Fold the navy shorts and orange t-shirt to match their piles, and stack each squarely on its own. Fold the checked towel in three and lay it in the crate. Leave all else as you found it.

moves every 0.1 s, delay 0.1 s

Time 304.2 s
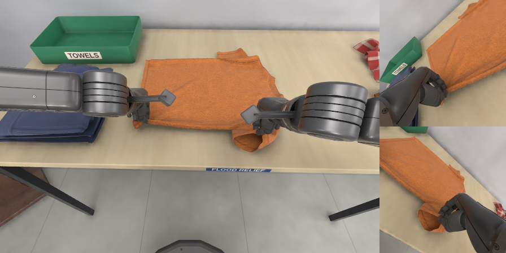C554 R546598321500600500497500600000t516547621i521558626m504554625r487551622l472552610e623560275 L469605335500600500503500400000t516456622i520442625m504444624r487447622l472445609e395537287 E500543

R500480513e496489506 L499492504
R499482514 L499492504
R499483516 L500492504
R500485517 L500493505
R500488519 L500494506499500500500
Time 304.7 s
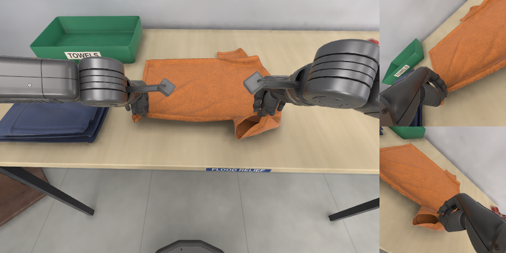C554 R545589328500600500497500600000t517548621i524557626m504554625r487550622l472552610e620555279 L468601337500600500503500400000t516456622i520442625m505444624r487447622l472445609e395535287 E500543

R499490521499500500500 L500495507
R499491522498500500500 L499495507498500500500
R499492522 L499495507
R500493521499500500500 L500495508498500500500
R500494521499500500500 L500496508
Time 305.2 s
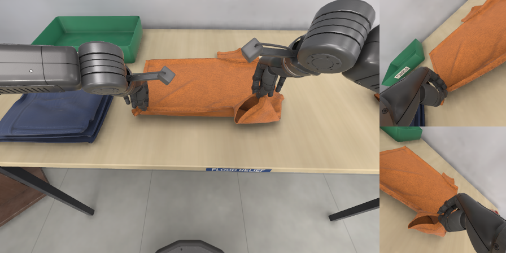C554 R545584339500600497497502600000t517548621i524557626m504554625r487550622l472552610e616553283 L468599341500600498503498400000t516456622i520442625m505444624r487447622l472445609e396534287 E500543

R499496522498500500500 L500497507498500500500
R499498523e488495511 L500498507
R499500522498500500500 L500499507498500499500
R500502521 L499500507498500500500
R499506521498500500500 L499501507498500500500
